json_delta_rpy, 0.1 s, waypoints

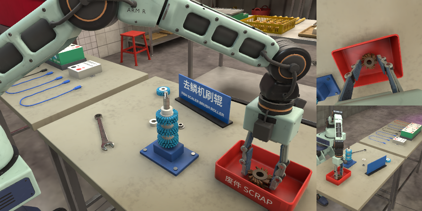R 483 -455 31, 0 0 -100, -1 -100 0, 57. Base. Camera 27 -593 468, 60 63 -49, 70 -72 -6

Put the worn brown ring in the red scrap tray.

{"arm": {"position": {"x": -0.1, "y": 0.1, "z": -1.3}, "rotation": {"roll": -0.1, "pitch": -0.1, "yaw": 0.0}, "grip": 0.33}, "base": {"forward": 0.3, "left": 0.2, "turn_left": 0.0}}
